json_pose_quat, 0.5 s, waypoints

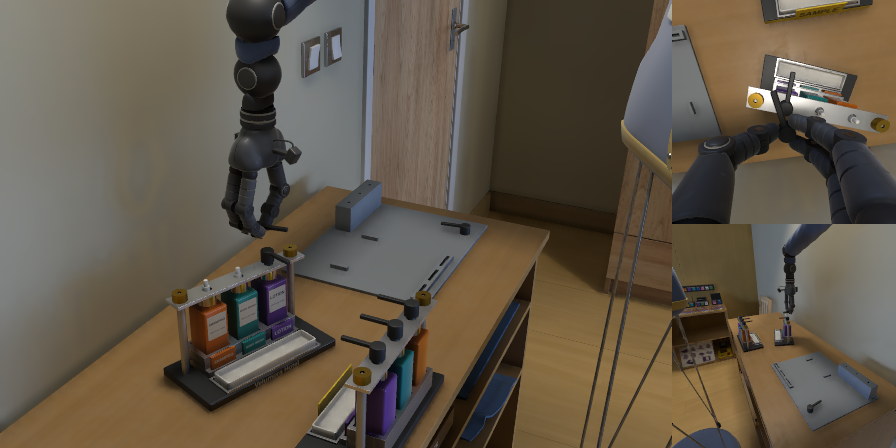R 774 -188 235, 3 1 -100, 66 75 3, 10, tips 0 -16 176, 15 15 177, -15 17 178. Base. Camera 706 1090 841, -5 -90 -43, -100 5 1
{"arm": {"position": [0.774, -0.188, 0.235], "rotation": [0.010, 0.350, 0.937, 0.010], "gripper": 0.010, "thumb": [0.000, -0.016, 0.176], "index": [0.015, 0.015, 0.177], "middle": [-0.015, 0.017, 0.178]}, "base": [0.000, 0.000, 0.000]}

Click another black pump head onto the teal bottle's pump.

{"arm": {"position": [0.806, -0.128, 0.211], "rotation": [0.006, 0.571, 0.821, 0.017], "gripper": 0.000, "thumb": [0.000, 0.005, 0.166], "index": [0.015, -0.002, 0.170], "middle": [-0.015, -0.002, 0.170]}, "base": [0.000, 0.000, -0.001]}
